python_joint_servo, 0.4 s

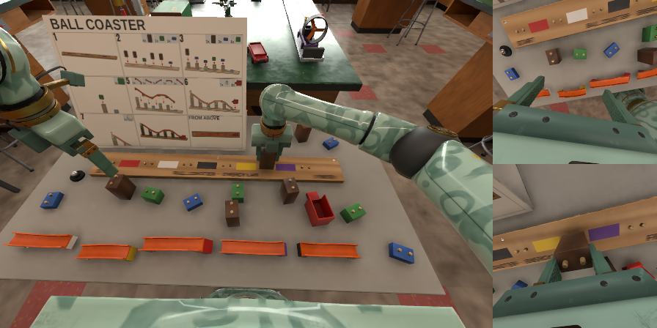R joints 79 16 -81 78 104 -106 95, 532 -59 844, 0 1 -100, 0 -100 -1, 50. L joints 101 76 -83 126 136 -119 65, 385 334 1008, 0 0 -100, -43 -90 0, 110. Torso joints 294. Base. Head 1 54. Camera 157 2 1319, 59 1 -81, 2 -100 0
right.servo_j([1.374, 0.278, -1.421, 1.361, 1.821, -1.858, 1.656])
right.gripper.move(0.050)
left.servo_j([1.760, 1.324, -1.446, 2.201, 2.374, -2.079, 1.140])
left.gripper.move(0.110)
torso.move(0.294)
base.move(0.000, 0.000, 0.000)
head.move(0.023, 0.944)

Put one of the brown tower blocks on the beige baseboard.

right.servo_j([1.356, 0.272, -1.423, 1.345, 1.796, -1.838, 1.638])
right.gripper.move(0.036)
